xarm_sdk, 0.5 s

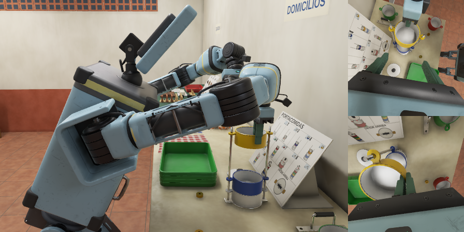R 532 -68 266, 0 0 -100, 7 -100 0, 4. L 518 112 372, 1 -53 -85, -100 -1 0, 90. Base. Camera 189 -928 580, 7 97 -25, 100 -7 0
right.set_servo_cartesian([531.6, -68.1, 265.7, 180.0, 0.2, 3.8])
right.set_gripper_position(29)
left.set_servo_cartesian([518.0, 111.6, 372.3, -179.7, -32.0, -89.9])
left.set_gripper_position(697)
base.move(0.0, 0.0, 0.0)

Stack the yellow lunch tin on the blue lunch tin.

right.set_servo_cartesian([530.6, -67.9, 242.5, 180.1, 0.2, 3.8])
right.set_gripper_position(3)
left.set_servo_cartesian([517.9, 111.6, 372.3, -179.7, -32.0, -89.9])
base.move(-0.1, 0.0, 0.0)
